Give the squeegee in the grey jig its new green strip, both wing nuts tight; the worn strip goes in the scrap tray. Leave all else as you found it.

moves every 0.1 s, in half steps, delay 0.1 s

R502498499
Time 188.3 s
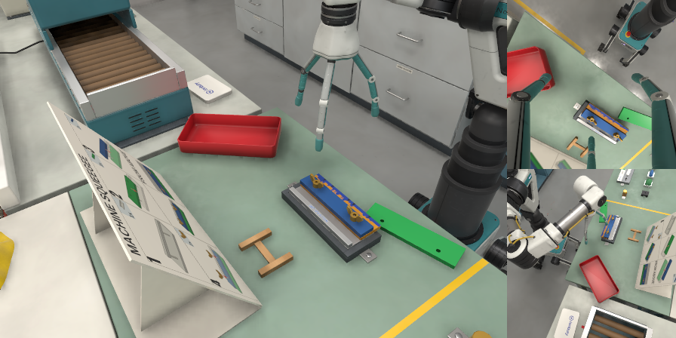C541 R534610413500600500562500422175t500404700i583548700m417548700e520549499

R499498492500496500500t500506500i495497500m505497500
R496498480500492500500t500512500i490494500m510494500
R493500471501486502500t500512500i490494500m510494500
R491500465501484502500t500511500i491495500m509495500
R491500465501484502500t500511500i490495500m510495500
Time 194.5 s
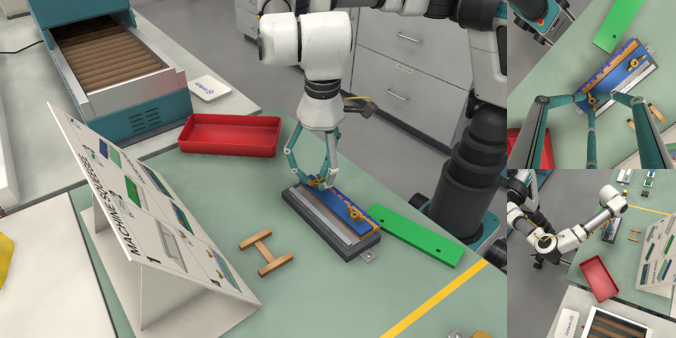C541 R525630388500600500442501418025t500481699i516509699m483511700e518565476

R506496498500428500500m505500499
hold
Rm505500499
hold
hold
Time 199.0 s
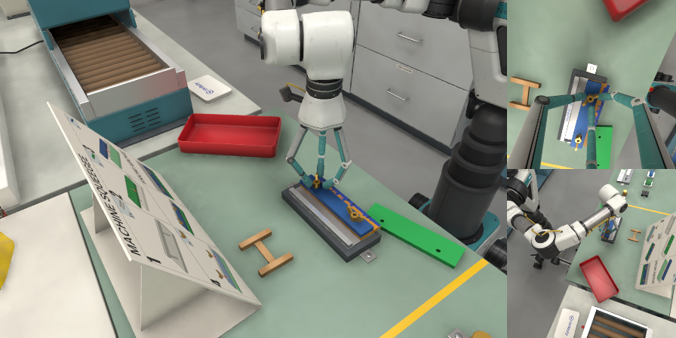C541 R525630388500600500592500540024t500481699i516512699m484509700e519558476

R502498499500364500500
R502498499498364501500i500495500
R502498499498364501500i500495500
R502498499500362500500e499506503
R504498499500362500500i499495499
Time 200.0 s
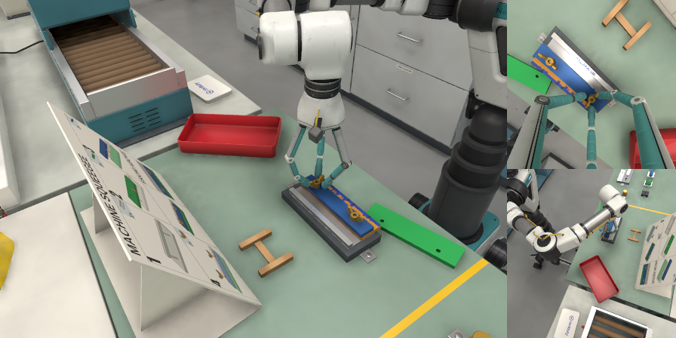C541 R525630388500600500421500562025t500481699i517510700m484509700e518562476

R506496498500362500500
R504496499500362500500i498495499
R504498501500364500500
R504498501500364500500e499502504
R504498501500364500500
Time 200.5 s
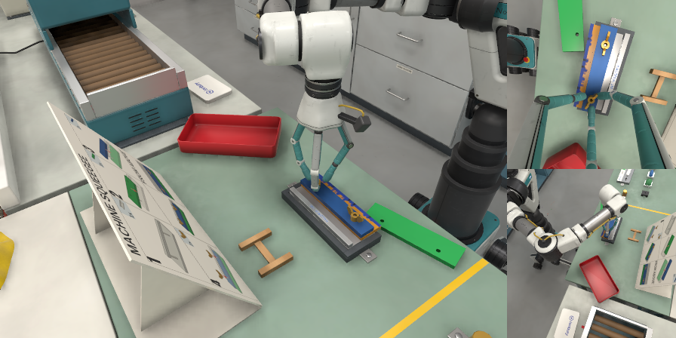C541 R525630388500600500411500454024t500481699i516509699m484509700e518564476

R504496501500366500500
R504498501500376500500
R503498501500394500500
R503498501501430502500
hold
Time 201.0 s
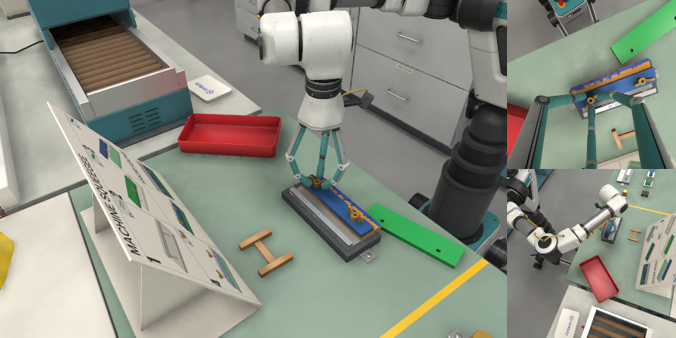C541 R525630387500600500472500404023t500481699i515509699m484509700e518564476

Ri500496500
Ri500497500
hold
R503494501500504500500i500497499
R503480501500522500500
R503466501500550500500i501497499
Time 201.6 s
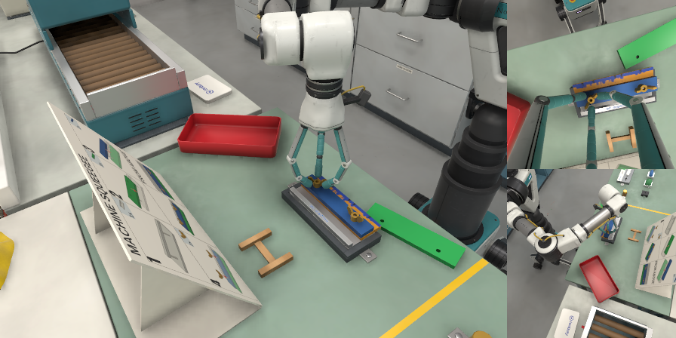C541 R525629388500600500479500402024t500481699i516509700m484509700e518564476

R504468501500588500500
R504482499500618500500i500499500e502486499
R504494499500636500500i500503501
R502496499500644500500
R504496501500646500500
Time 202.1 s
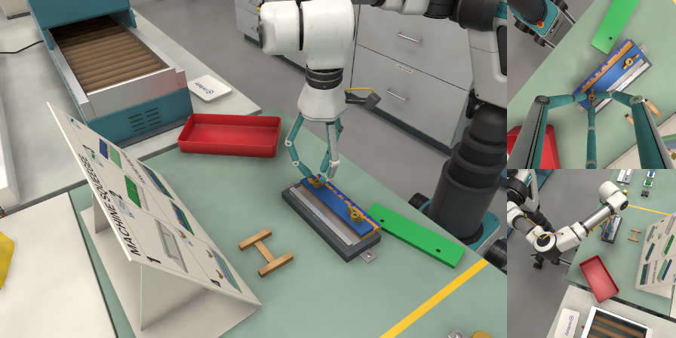C541 R525625388500600500418500443024t500481699i516508699m484509700e518561476

R504498501500646500500i500501500
R503498501500646500500e500494506
R503498501500646500500
R503498501500646500500
R504498499500646500500
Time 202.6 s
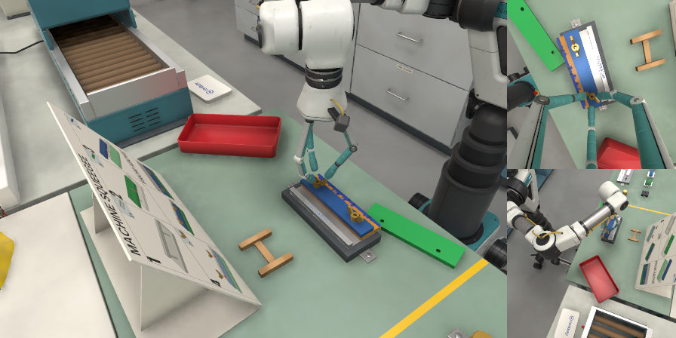C541 R525625388501600500412500548024t500481699i516509700m484509700e518560476

R504498499500646500500
R504496501501646502500e501490504
R503498501501646502500
R503498501501648502500
R503498501500648500500
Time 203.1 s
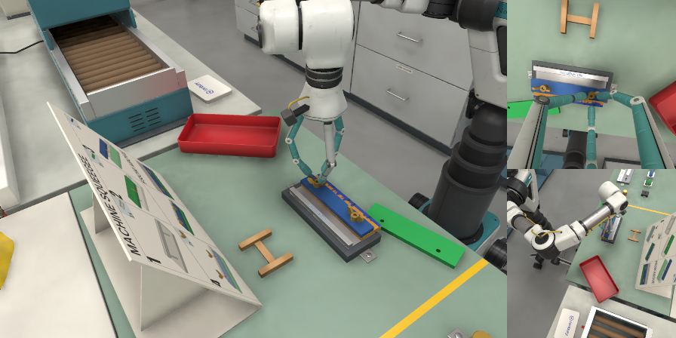C541 R525625388500600500492500600024t500481699i516509700m484509700e519558477

R503498501500646500500e501488504
R504496501500646500500
R504496499500646500500
R504498499500646500500
R503498501500646500500
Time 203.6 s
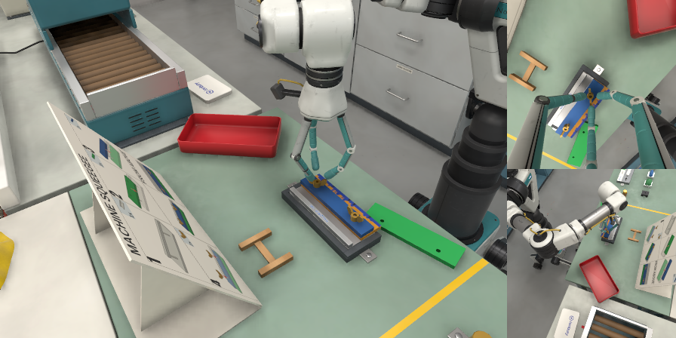C541 R525625388500600500586500551024t500481699i516509700m484509700e519556477

R503498501500646500500
R503496501500644500500e503486501
R504498499500630500500
R504500499500610500500
R504516501500570500500
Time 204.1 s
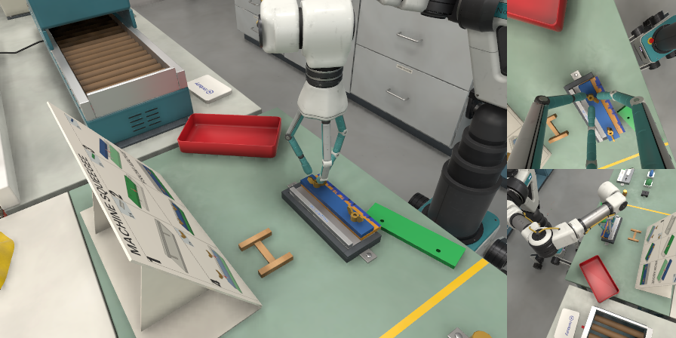C541 R525625388500600500581500442024t500481699i516509700m484509700e520553477

R502528499500530500500
R501526497500488500500
R500514494500452500500
R503502495500412500500
R503498497500382500500
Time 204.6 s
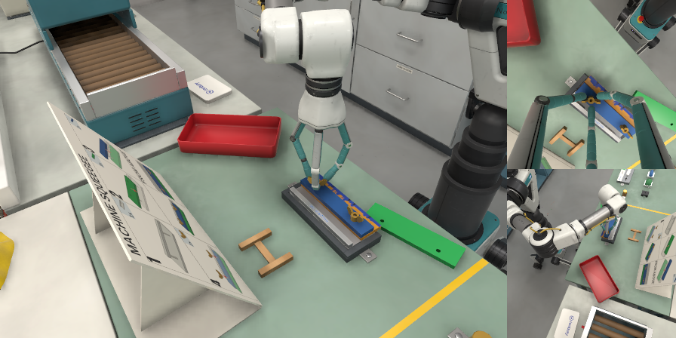C541 R525630388500600500578500438024t500481699i516509700m484509700e519555477

R501496497500362500500e498510501
R502498499501356502500t500501500
R504498499501354502500
R504498499500354500500t500501500
R504498499500352500500
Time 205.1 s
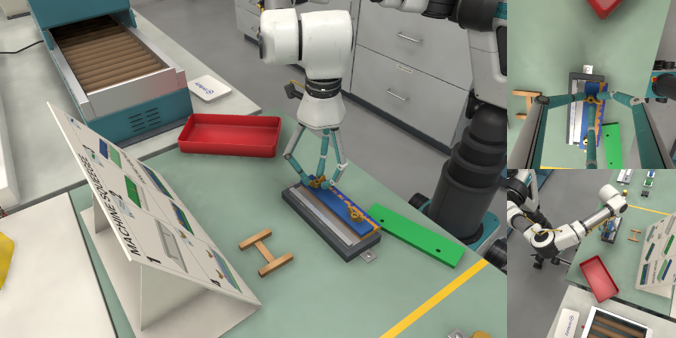C541 R525629388500600500597500525025t500481700i516509700m484509700e519557477

R504498499500352500500
R504496499500352500500e499508503
R504498499500354500500t500501500
R504498499500354500500
R506498500500354500500
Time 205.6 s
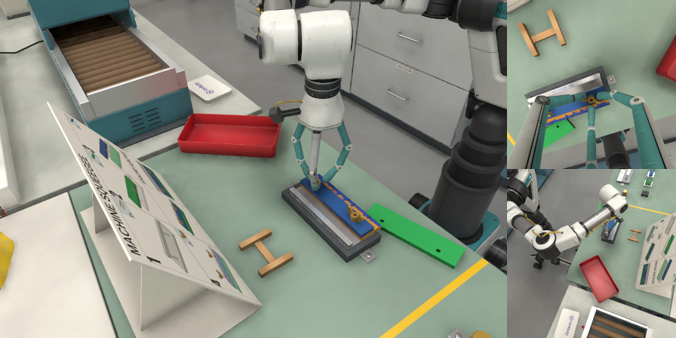C541 R525629388500600500521500598024t500482700i516509700m484509700e519559476

R504496501500354500500
R504498501500354500500e499508503
R504498501500352500500
R504498501500352500500
R504498501500352500500
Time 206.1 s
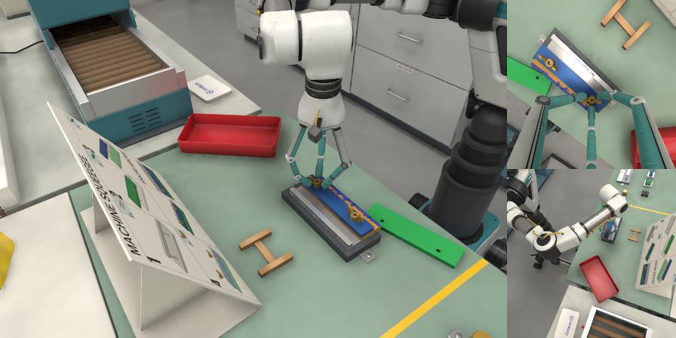C541 R525629388500600500422500562024t500482700i516509700m484509700e518561476

R503498501500354500500
R503496501500354500500t500499500e499506503
R503496501500354500500
R503498501500354500500
R502498499500356500500t500499500
